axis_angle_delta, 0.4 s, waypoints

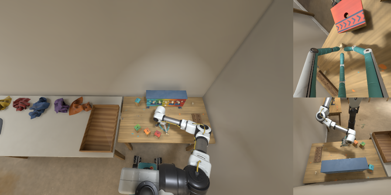R 421 -173 850, -31 -31 -90, 91 17 -37, 16, tips 0 -16 198, 12 7 197, -12 7 197. Base. Camera 46 -2 2040, 54 4 -84, 8 -100 0

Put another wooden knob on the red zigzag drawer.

position: -1.5 -0.7 -3.2; rotation: 0.06 0.14 0.99 0.4; gripper: 3.0; thumb: 0.0 -0.5 0.1; index: 0.7 0.4 0.3; middle: -0.7 0.4 0.3
base: 0.0 0.0 0.0
